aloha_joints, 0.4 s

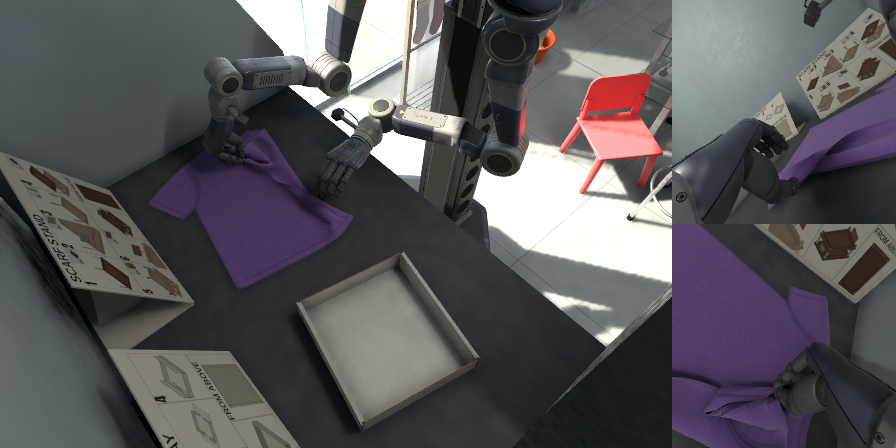R joints -1 27 5 83 -4 -97 5, 499 -219 792, -39 7 -92, 90 -15 -40, 0, tips 15 39 122, 22 47 125, 4 46 125, -13 47 122, -27 49 110. L joints -69 -5 3 91 -83 -82 93, 408 29 812, 68 20 -70, -68 -19 -71, 43, tips 15 -18 124, 21 -76 126, 4 -76 125, -12 -77 122, -27 -79 109. Torso joints 558. Base. Camera 841 646 1738, -34 -47 -82, -77 64 -4
[-1.200, -0.091, 0.050, 1.583, -1.442, -1.427, 1.626, 0.45, 0.015, -0.018, 0.124, 0.021, -0.076, 0.126, 0.004, -0.076, 0.125, -0.012, -0.077, 0.122, -0.027, -0.079, 0.109, -0.013, 0.478, 0.088, 1.455, -0.064, -1.694, 0.081, 0.00, 0.015, 0.039, 0.122, 0.022, 0.047, 0.125, 0.004, 0.046, 0.125, -0.013, 0.047, 0.122, -0.027, 0.049, 0.110, 0.558, 0.000, 0.000, 0.000]

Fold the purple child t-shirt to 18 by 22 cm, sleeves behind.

[-1.185, -0.031, 0.057, 1.435, -1.504, -1.436, 1.722, 0.45, 0.015, -0.017, 0.124, 0.021, -0.076, 0.126, 0.004, -0.076, 0.126, -0.012, -0.077, 0.122, -0.028, -0.079, 0.109, -0.013, 0.478, 0.088, 1.455, -0.064, -1.694, 0.081, 0.00, 0.020, 0.070, 0.106, 0.018, 0.028, 0.114, 0.005, 0.037, 0.119, -0.013, 0.047, 0.122, -0.027, 0.049, 0.110, 0.559, 0.000, 0.000, 0.000]
